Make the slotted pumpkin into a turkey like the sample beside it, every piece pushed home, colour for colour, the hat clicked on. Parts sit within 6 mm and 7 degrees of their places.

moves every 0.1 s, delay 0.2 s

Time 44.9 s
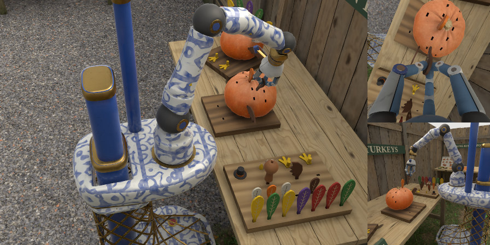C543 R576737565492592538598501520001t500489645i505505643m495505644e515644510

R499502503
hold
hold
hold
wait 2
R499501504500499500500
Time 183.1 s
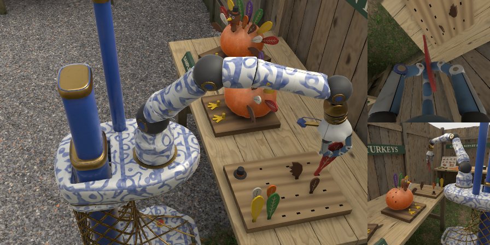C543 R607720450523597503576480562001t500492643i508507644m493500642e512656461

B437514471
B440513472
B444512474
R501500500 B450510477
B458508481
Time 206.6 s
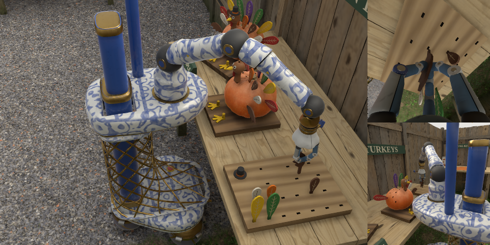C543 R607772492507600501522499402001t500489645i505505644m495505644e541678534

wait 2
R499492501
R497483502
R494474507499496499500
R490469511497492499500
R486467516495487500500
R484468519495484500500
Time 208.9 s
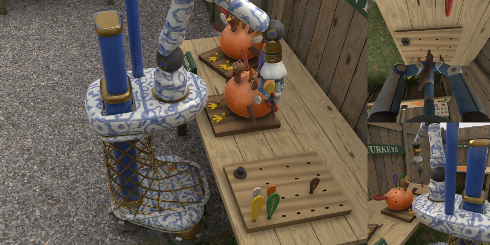C543 R579729527513596474594479471001t500489645i505505644m495505644e502640570

R487490521493484505500
R487490520494484505500
R487491521494484505500
R488492521493484506500
R488492521493484506500
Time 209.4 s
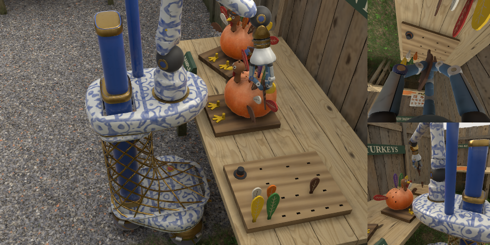C543 R572723538515593466599485505001t500489645i505505644m495505644e490638579

R488492520493484506500
R488493520493484507500
R489494521493485507500e485502511
R489494522493485507500
R488495522493485507500
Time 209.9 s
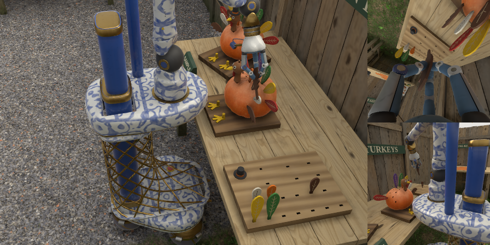C543 R565719550517589458593500536001t500489645i505505644m495505644e479638585

R489495521493485508500
R490496521493485508500
R490496521493485508500
R489496521493485508500
R490497521492486509500
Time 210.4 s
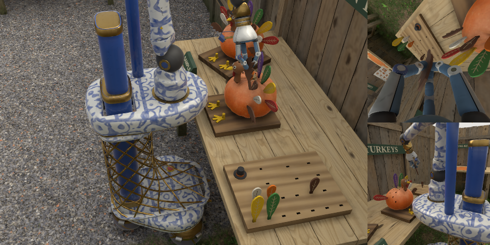C543 R559717562518585450578519560001t500489645i505505644m495505644e471639589

R490498521492486509500
R491499522493486509500
R490499522493486509500
R491499522493487510500
R491499522492487510500
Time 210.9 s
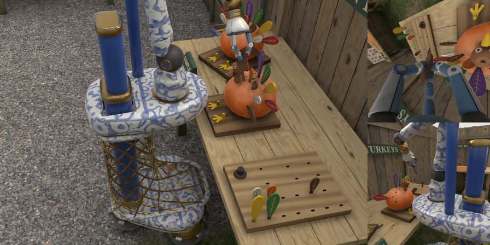C543 R554715572519580443557538573001t500489645i505505644m495505644e467640589

R492500522492487510500
R491501522493487511500
R492502523493487511500
R492502523492487511500
R492502523492488511500
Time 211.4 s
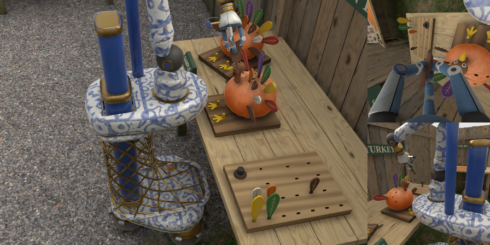C543 R548715586520574436526559576001t500489645i505505644m495505644e470639588

R493503523492488511500
R493504523492488511500
R493505523492488512500
R493505523492489512500
R494506523492489512500
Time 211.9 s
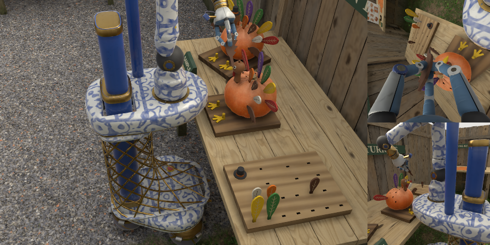C543 R544717599522567429494573568001t500489645i505505644m495505644e483638587

R495507524492489513500
R495507524492490513500e549512510
R495508524492490512500e547515514
R495510524492490513500
R495511524492490513500e531518524
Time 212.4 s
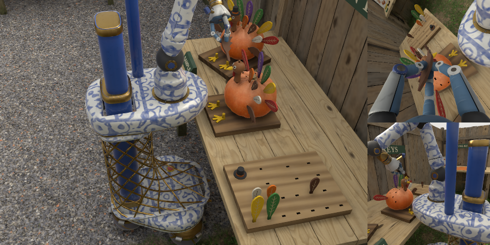C543 R541720612522561424464577552001t500489645i505505644m495505644e507642590

R496511524492490513500e519516528
R496511524492490513500e512515531
R497513524492491514500e508515532
R498514524492491514500e505516532
R499515524492491514500e503517532
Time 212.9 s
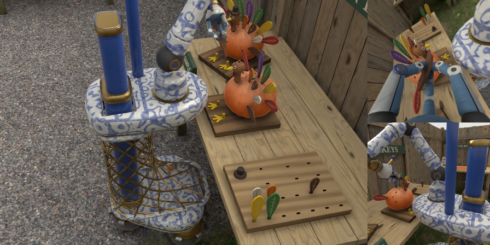C543 R538726625522554419437571530001t500489645i505505644m495505644e522651604

R499516524492491514500e500518532
R500518523492491514500e498519532
R500519523492492514500e497521531
R501521523492492514500e496523531
R503523523492492514500e495524531
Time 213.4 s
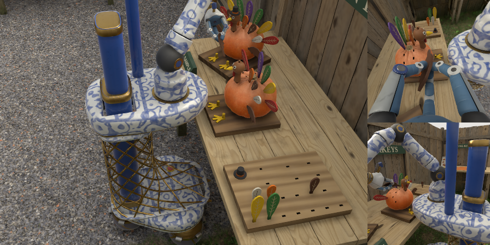C543 R538735638522546414416554508001t500489645i505505644m495505644e524661622

R504525522492493514500e494526531
R505527521492493515500e493528529
R507530519492493515500e493531527
R509532516492493515500e493533526
R512536512493494515500e493534523
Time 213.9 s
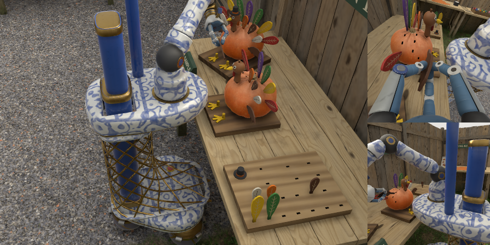C543 R540748651522538410405528489001t500489645i505505644m495505644e521676640

R514538506493494514500e494534520
R514535497496496509500e494526515
R513530490499498504500e495515508
R509520487e498506503
R505510488
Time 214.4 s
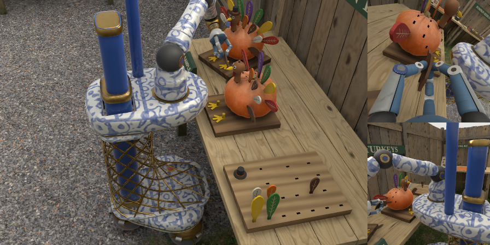C543 R547767654522531408402504478001t500489645i505505644m495505644e518694652

R503505491
R503503493
R501502496
R500501498
R500500499
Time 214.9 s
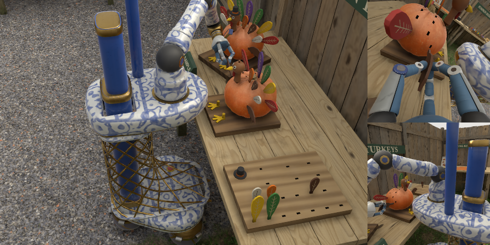C543 R549772649522532408403503477001t500489645i505505644m495505644e518695652

hold
hold
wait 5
R500498497
R501497495
R501496494
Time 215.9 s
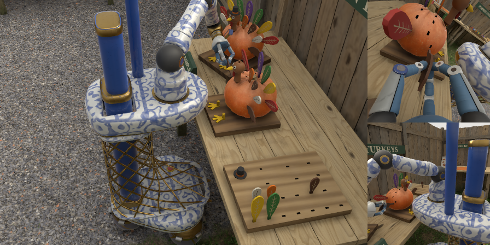C543 R549772648523532408403503477001t500489645i505505644m495505644e518695652

R501497494
R501499494
R501500494
R501501493
R502502494
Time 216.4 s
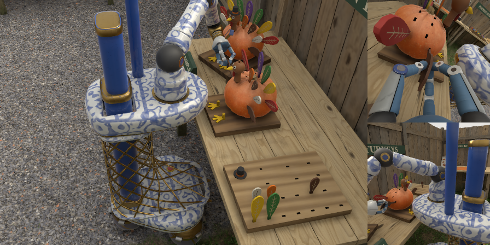C543 R550771645523532408403503477001t500489645i505505644m495505644e519692650

R502502495
R501501495
hold
hold
hold
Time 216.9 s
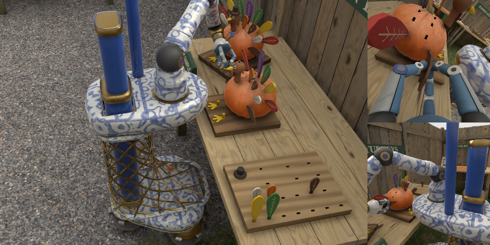C543 R551772642523532408403503477001t500489645i505505644m495505644e520691649

hold
hold
R501502494
R502504488
R503505486
R503504487
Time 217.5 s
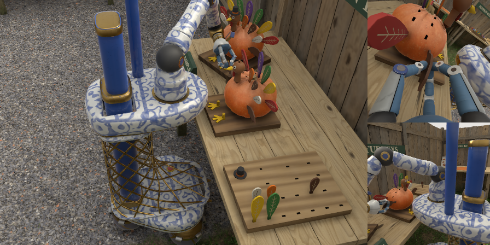C543 R551773641523532408403503477001t500489645i505505644m495505644e520691649

R502502492
hold
R500500499
hold
hold
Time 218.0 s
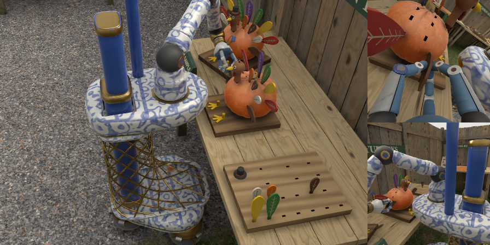C543 R552774636523532408403504477001t500489645i505505644m495505644e521690648

R500500498t500510495i489493493m511493493
Rt500501500i499500500m501500500
Rt500499500i501500500m499500500
Rt500499500i501501500m499501500
R501500498t500498499i501500499m499500499
R500500501t500498499i502501499m498501499
R498497508t500490500i509504501m491504501
R496494517t500486501i514507502m485507502
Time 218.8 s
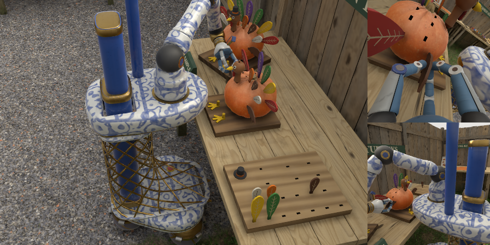C543 R552774636523532408403504477006t500486646i507507644m493507644e521690648

R494492524t500489501i513506502
R493490528i509504502m491504502
R493487530i505502501m495502501
R494484529500500499500
R496478521502500497500
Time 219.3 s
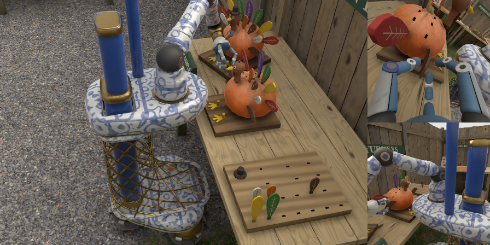C543 R550771646522532408403504477036t500472646i521513646m479513646e519692650

R499471510504500494500
R504464494506501491500
R508461481507502489500
R511462471509503488500
R512465464510504486500
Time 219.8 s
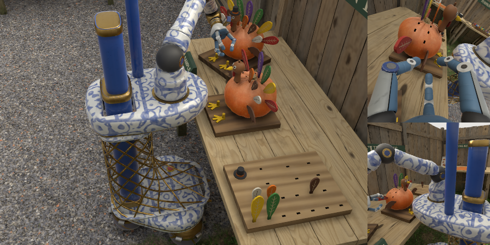C543 R549757654525536410403513478039t500472646i524514647m476514646e515685649

R513470461511504486500
R513474461511504486500
R512478461511505486500
R513481461511505487500
R512483462511505487500
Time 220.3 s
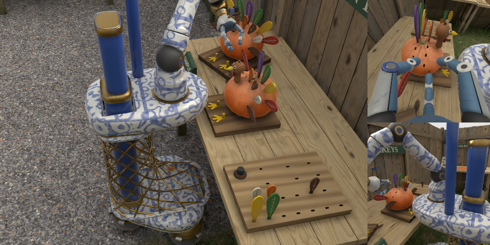C543 R555740635530546416409540490039t500472646i524514647m476514646e511660630

R512485463512506487500
R512487464512506488500
R512488463511506488500
R511489464512507488500
R511490464512507488500
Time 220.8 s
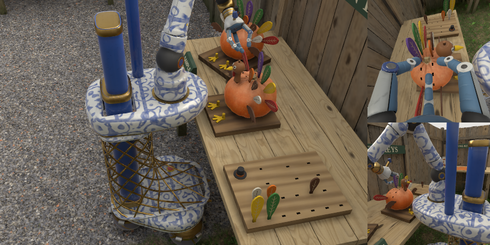C543 R562731614534556424422561511039t500472646i524514647m476514646e504646609

R511492464512507489500
R511493465512507489500
R511493465512508489500
R512494465513508490500
R512496465513508490500
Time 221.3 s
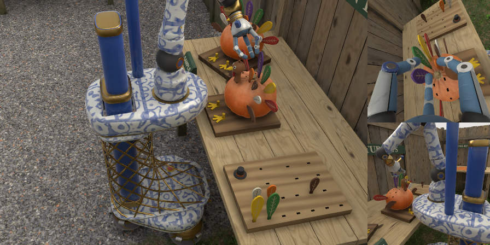C543 R569726595538565434440571536039t500472646i524514647m476514646e496640591

R511496465513508490500
R511497466513509491500
R511498466513509491500
R511499465512509491500
R511499465513510492500
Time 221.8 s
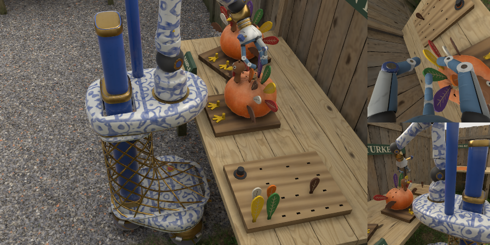C543 R575724575540573445461568562039t500472646i524514647m476514646e487638579

R511500466513510492500
R511501466513509493500
R511503466513510493500
R512503465513510493500
R512504465513510494500
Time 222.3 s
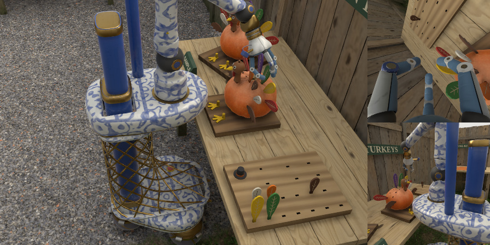C543 R581725556543579457483554582039t500472646i524514647m476514646e483638574

R512505465514511495500
R512506465514511495500
R512507464513511495500
R512508464513511495500
R513508464513511496500e541506509
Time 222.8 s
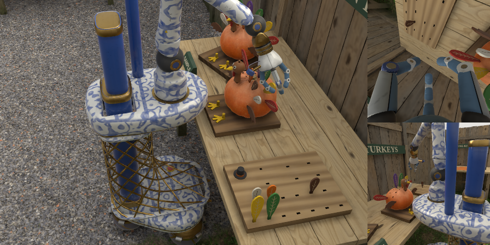C543 R588728537544585470506531595039t500472646i524514647m476514646e491638576

R514510464514511496500
R515512464514511496500
R514514463514512497500
R514515464514512498500
R515518463514512498500
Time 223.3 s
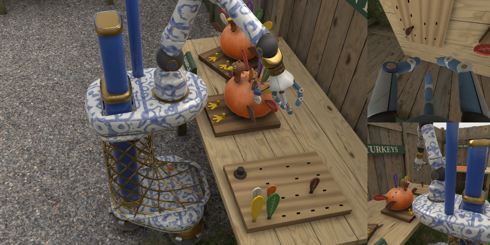C543 R595733517544588482528505596039t500472646i524514647m476514646e513643577

R515520462514512498500
R516523462514512498500
R516526463513512499500
R516530463513511500500e530540463
R517534465513511500500
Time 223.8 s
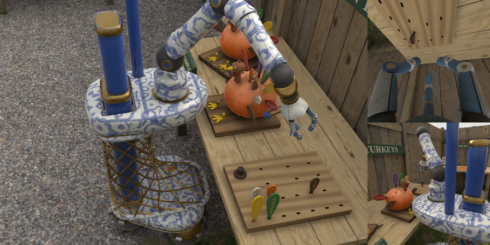C543 R603744497544590496549480585039t500472646i524514647m476514646e533656561

R517538468511510500500
R516539474509508500500
R513535483505505500500
R510530490
R507520496500501499500
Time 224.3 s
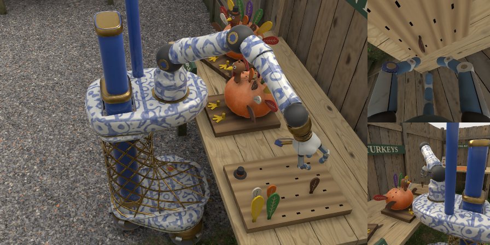C543 R612763479543590508564463568039t500472646i524514647m476514646e546681539

R503512498
R502508500
R502507500
R502504500
hold
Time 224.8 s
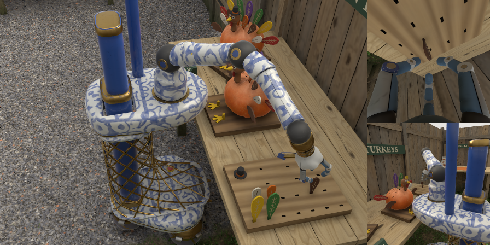C543 R615773475544590509565462566039t500472646i524514647m476514646e548689535

R500500501
hold
hold
hold
R501507500t500505500i495497500m505497500
R503514501t500511500i490494500m509494500
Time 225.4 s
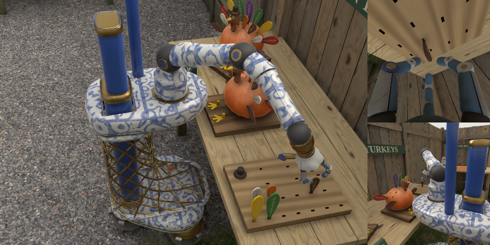C543 R616775475544590509565462566039t500472646i524514647m476514646e548690534

R505518501t500511500i490494500m510494500
R505518501t500512500i489493500m511494500
R504515500t500503499i495497498m505497498
R502511500t500513494i483490490m517490490
R501506500t500503500i499500500m503498500e503506501
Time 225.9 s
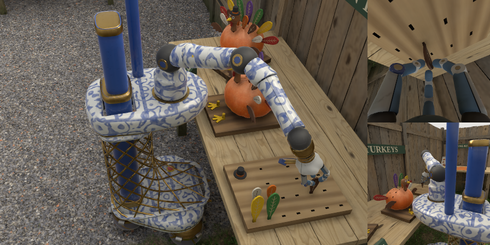C543 R618782476544590509565462566016t500484647i514508647m486508647e550695533

Rt500507497i490494495m509496496
Rt500515491i477484483m519493488
R500499501t500522485i468479471m528488477
R500494501t500519488i471481474m525491481
R500487500i471481475m524493483
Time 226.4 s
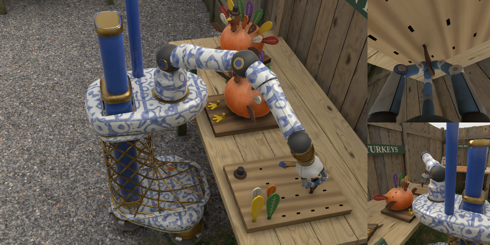C543 R618785476544590509565462566003t500491644i510507646m493501644e550697533

R499480500t500517489i474482478m523490482
R500475500t500516490i474482479m522491483
R500475500500500501500i475483479
R500479500i475483480m522491484
R500488500m521492484
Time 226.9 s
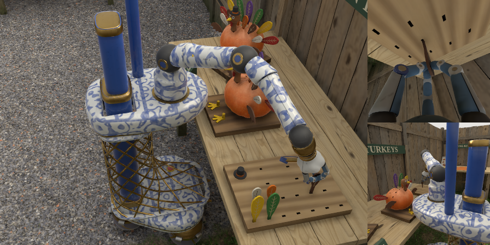C543 R618779476544589509565462566001t500492644i509506645m493500643e549693534

Ri476483480
Rm521492485
Ri476483481
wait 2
R499490504
R497480510500499500500
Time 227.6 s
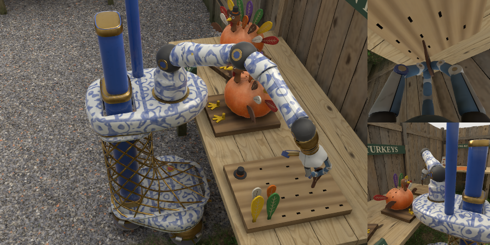C543 R618771476543590509565462566001t500492644i509507645m493500643e549691535

R493472519498497500500
R490468527496494501500e496465529
R488466535495491502500
R487467538495490503500
R486469540494489503500
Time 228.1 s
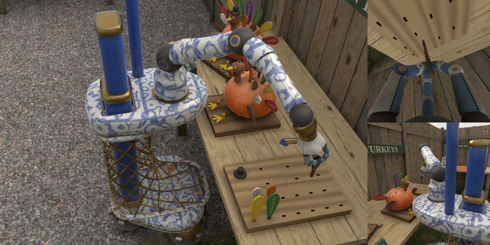C543 R616762482543590508563464569001t500492644i509507645m493500643e547679543

R486471541494488504500
R486472543494487504500
R486473543494487504500
R485474543493486504500e476475532
R485476544493485505500
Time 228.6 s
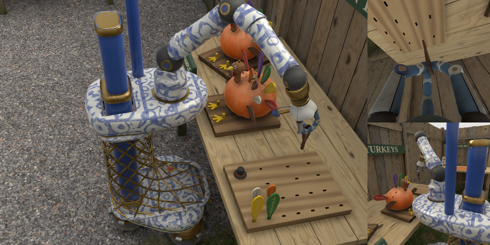C543 R608744506537593505547476585001t500492644i509507645m493500643e537659562

R485478546493485505500
R485478545494485505500
R484479546494484505500
R484481546494483505500
R484482546494483505500
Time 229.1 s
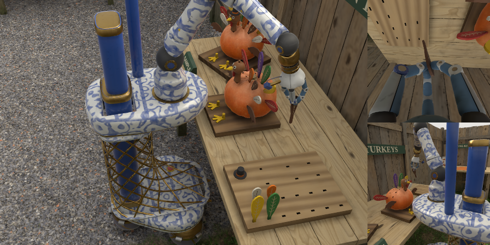C543 R599731530530596502524491597001t500492644i509507645m493500643e521646577

R484483546494484506500
R485484547494484506500
R485485548495483506500
R484486548495483506500
R483488548495483506500
